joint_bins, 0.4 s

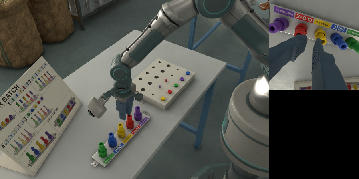R joints -23 41 98 3 39 35, 568 233 119, 2 5 -100, 25 97 5, 16. Torso joints 269. Base. Camera 220 849 929, 31 -66 -68, -92 -40 -4

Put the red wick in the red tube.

156 112 158 127 115 100 46 128 128 128 128
